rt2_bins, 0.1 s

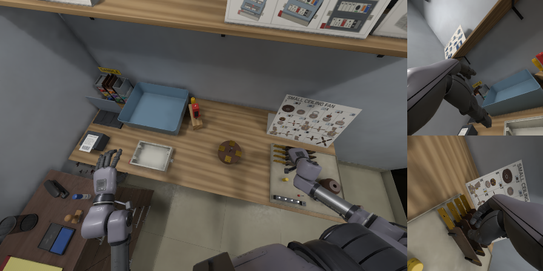R 242 -576 129, -19 -38 -90, 95 -31 -7, 13, tips 15 33 124, 22 61 125, 5 61 125, -11 40 66, -27 38 60. L 448 280 328, 70 -12 -71, -70 12 -71, 96, tips 15 12 123, 26 -105 124, 5 -106 125, -16 -106 122, -40 -102 103. Base. Head -18 66. Camera 217 -18 915, 39 -13 -91, -31 -95 0

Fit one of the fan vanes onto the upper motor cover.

0 122 119 125 122 126 116 220 128 128 128 128 128 128 128 128 128 128 128 128 128 128 128 128 128 128 128 128 128 0 128 128 128 128 128 128 128 128 128 128 128 128 128 128 128 128 128 128 128 128
